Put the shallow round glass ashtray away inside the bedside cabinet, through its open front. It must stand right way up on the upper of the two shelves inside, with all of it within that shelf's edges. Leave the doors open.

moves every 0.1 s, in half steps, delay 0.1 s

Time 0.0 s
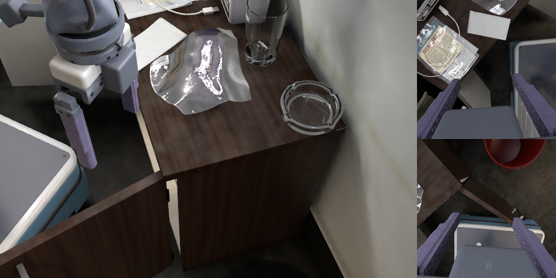C554 R476622339500600500455500411080e419515322 L461608439500600500455500411080e421500397

hold
R500504500 L500504500
R500516500e500516500 L500516500e500516500
R500534500e500534500 L500534500e500534500
R500554500e502552501 L500554500e501550503
R500566500e504560501 L500566500e505558504
R500568500e504562501 L500568500e504560506
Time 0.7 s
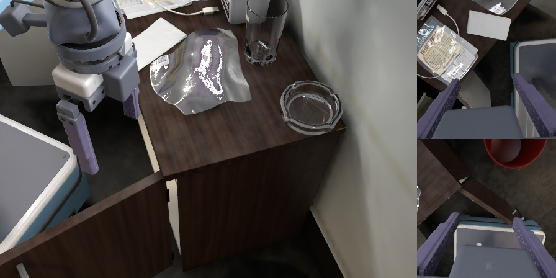C554 R476627339500600500455500411080e420521322 L461613439500600500455500411080e421506397

R500564500e502562501 L500564500e503560503
R500562500e500560500 L500560500e500560500
R500558500e500560500 L500558500e498560499
R500560500e500560500 L500560500e500560500
R500558500e498558499 L500558500e498560499
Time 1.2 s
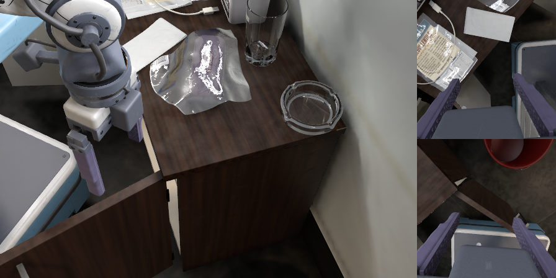C554 R476640339500600500455500411080e420532322 L461625439500600500455500411080e422517397

R500548500e494556498 L500548500e494560494
R500532500e494540498 L500532500e494544494
hold
hold
hold
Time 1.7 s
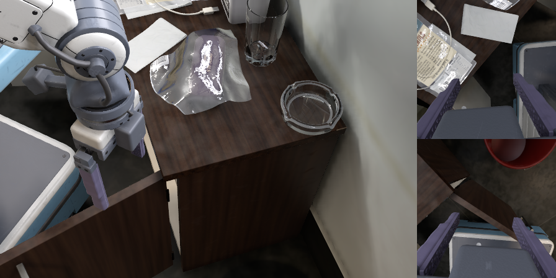C554 R476647339500600500455500411080e419539322 L461632439500600500455500411080e421525397

hold
R510502503501496496500
R522504509502492492500
R547508517504484482500
R569510527506478475500
R587512535506472468500
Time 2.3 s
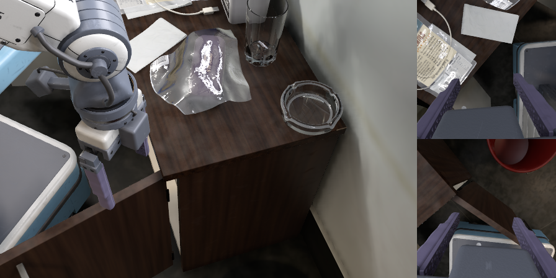C554 R480648340505600501459503409080e421540323 L461633439500600500455500411080e421525397

R597512538507470465500
R602512542507468460500
R604512542507466460494
R603510544505466458500
R603510546503468459488
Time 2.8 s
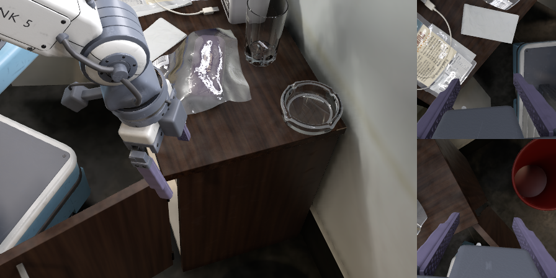C554 R498650348527596509481514403074e426545325 L461633439500600500455500411080e421525397

R600510548502468456500
R600508549502470456491
R600506549500470456500
R597506551498472455492
R596504553496474454500
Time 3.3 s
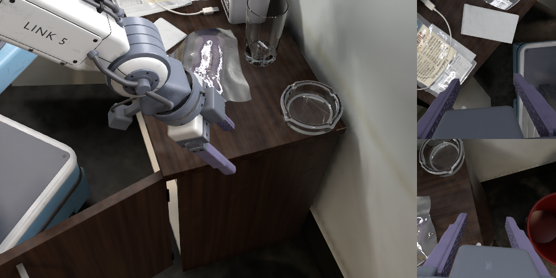C554 R517652357549585518506517402050e432552328 L461633439500600500455500411080e421525397

R592504553495474456495
R583502548495478458500
R572502543493482462500
R563502539492484466500
R558502536492488468500
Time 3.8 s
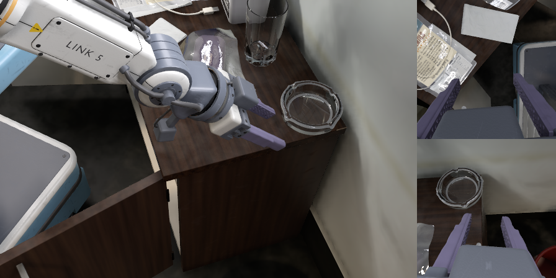C554 R535653367568569524525509404044e438561332 L461633439500600500455500411080e421525397

R550502533491490470500
R540502526493492477500
R526500517495494484500
R516500509
hold
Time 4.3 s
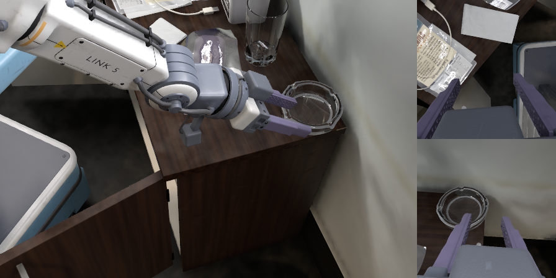C554 R542653371576560525531500405044e441567335 L461633439500600500455500411080e421525397

hold
hold
hold
R511504506501500498500
R524510510501500496500
R541520516502500492500
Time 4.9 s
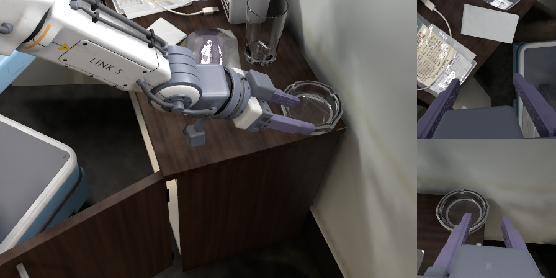C554 R543653372577559525531500405044e442569335 L461633439500600500455500411080e421525397

R554530522504500489500
R560540524504500487500
R560546524504500487500
R549548518504500489500
R535546514503500490500
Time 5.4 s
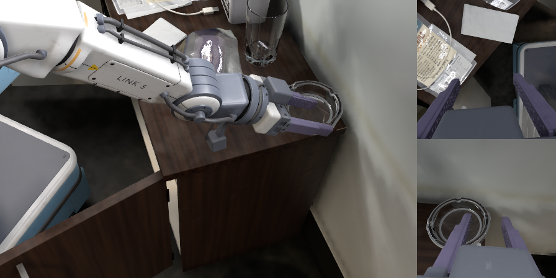C554 R553660376581553527531500405044e447584337 L461633439500600500455500411080e421525397

R523538507
R513528504
hold
R502508501
hold
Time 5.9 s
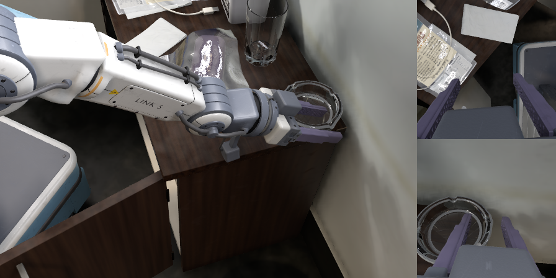C554 R557666377582550527531500405044e449591338 L461633439500600500455500411080e421525397

hold
hold
R500502500
R500504500500500500460
R500502500500500500460
R500502500500500500463
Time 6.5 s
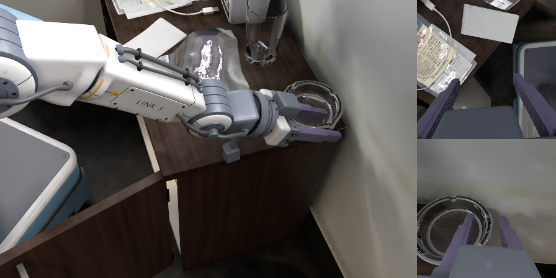C554 R557666377582550527531500405015e449591338 L461633439500600500455500411080e421525397

hold
R500500500
R500492500
R498480499
R492460499
R485442499
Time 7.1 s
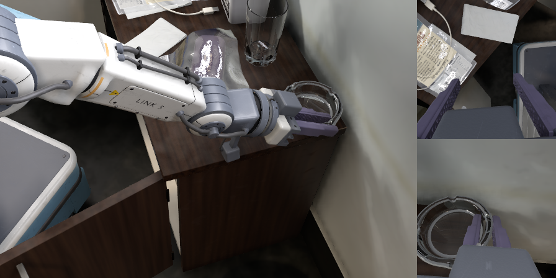C554 R556665377582550527531500405015e449589338 L461633439500600500455500411080e421525397

R475434500
R468436500
R473454500
R483470501
hold
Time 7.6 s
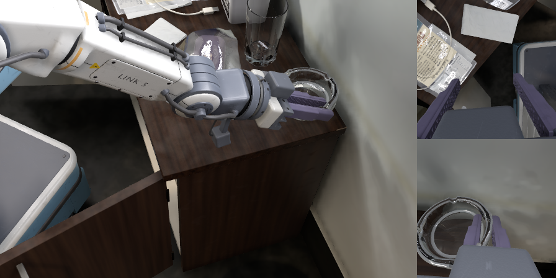C554 R552654377582550527531500405014e445578337 L461633439500600500455500411080e421525397

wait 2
R500498500
R498498499
R490494499
R473488500502500501500
R446478499506500502500
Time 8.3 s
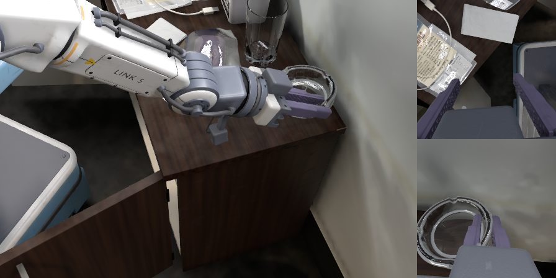C554 R551654377582550527531500405014e445576337 L461633439500600500455500411080e421525397

R416470500507498504500
R391466498510498508500
R375466497513496511500
R365472496513492511500
R361478494511488510500
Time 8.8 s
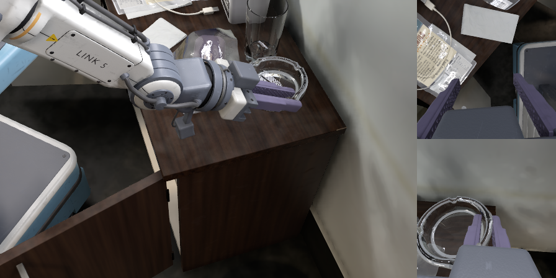C554 R534648376580551531532506406014e436560336 L461633439500600500455500411080e421525397

R359486494508484509500
R358492496504480506500
R358500496503476503500
R358506498502472501500
R358516498500470500500
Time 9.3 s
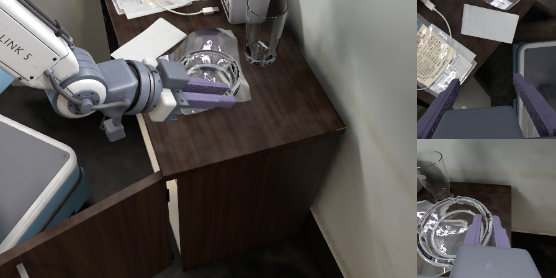C554 R508646375574553542543511410014e426548333 L461633439500600500455500411080e421525397

R359526500500468500500
R362542503500468500500
R368556505500468500500
R377574508502470501500
R391588511502472501500
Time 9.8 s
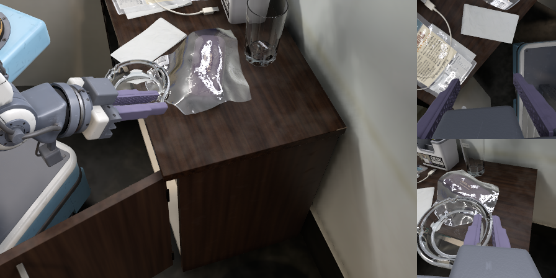C554 R480654376564553557561510422014e426549333 L461633439500600500455500411080e421525397

R415604514501478503500
R437614517499484502500
R465616518
R486608518500498500500
R501586515
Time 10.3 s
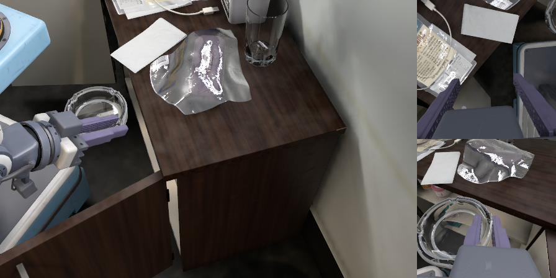C554 R469673378557553563569511428014e438568342 L461633439500600500455500411080e421525397

R507560511
R506534506500502500500
hold
hold
hold
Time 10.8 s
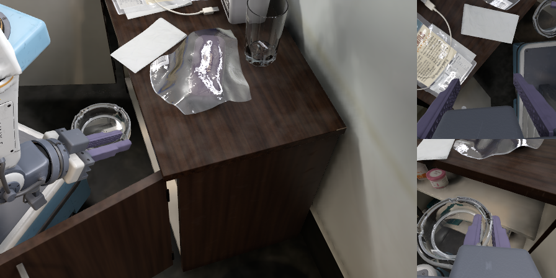C554 R469682380558553562568510428014e441576345 L461633439500600500455500411080e421525397

hold
R507508504502502501500
R516520509502506501500
R532542517502510501500
R548562520499514502500
R563580521499518502500
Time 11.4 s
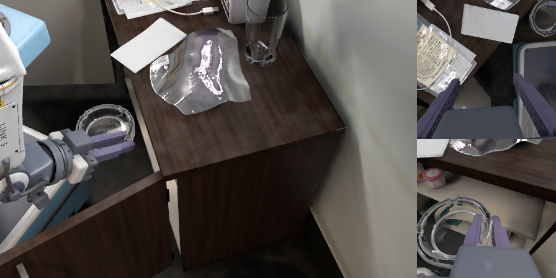C554 R472686382560553561566511426014e441581348 L461633439500600500455500411080e421525397

R568590522499520502500
R574590524500524500500
R579586528500526500500
R589574531500528500500
R599562532501530503500
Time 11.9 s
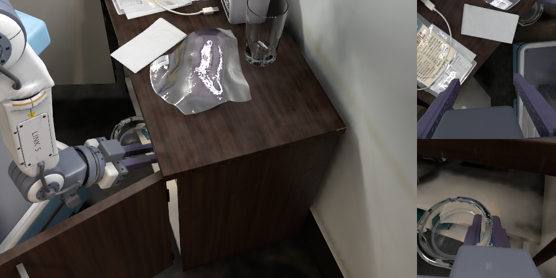C554 R486703387568553551555510417014e442597354 L461633439500600500455500411080e421525397

R606548530501530503500
R608538529501528503500
R599526524502524501500
R586518520502520501500
R565510515500516500500
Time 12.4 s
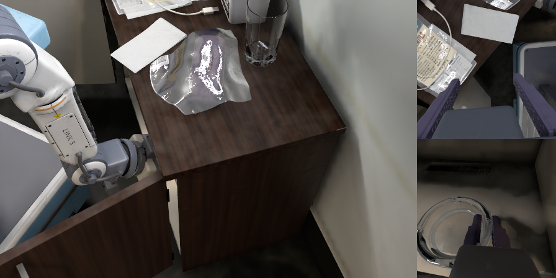C554 R505712392575554538539511408014e441608356 L461633439500600500455500411080e421525397

R546508509
R527508507500506500500
R514508502
hold
hold
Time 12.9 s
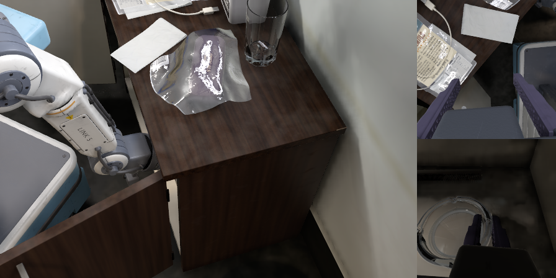C554 R513714394577554534533511406014e441612356 L461633439500600500455500411080e421525397

R500502500
hold
hold
hold
R500498500
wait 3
R500500500500500500522
hold
hold
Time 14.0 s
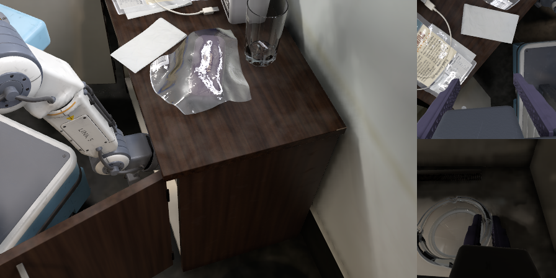C554 R513714394577554534533511406031e441612356 L461633439500600500455500411080e421525397

hold
R498498499
R492492498501500496500
R482480492502500494500
R463462484503500490500
R444450478506496489500
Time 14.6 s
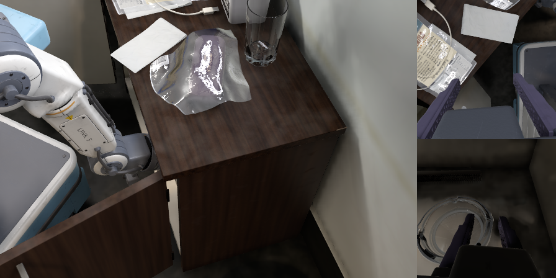C554 R511713393578552534533511406036e441610356 L461633439500600500455500411080e421525397

R416452473505488491500
R398456471504478495500
R387450472501470498500
R391436473500466500540
R395420474500464500540
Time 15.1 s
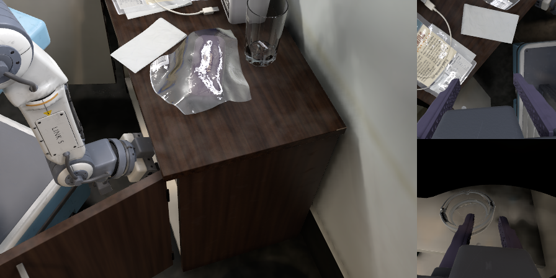C554 R493702387575548545546511412041e441598356 L461633439500600500455500411080e421525397

R401410476500466500539
R404408477500468500500
R412416480500470500500
R430436481500476500500
R449456488500482500500
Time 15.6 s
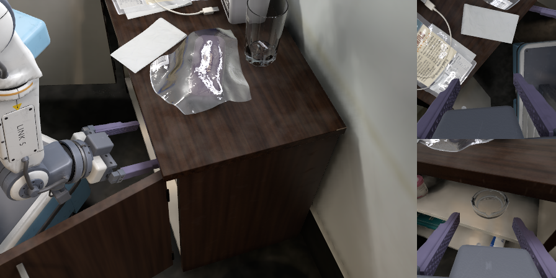C554 R477687383565549558561511422080e441582349 L461633439500600500455500411080e421525397

R471476493
hold
hold
R498498499
hold
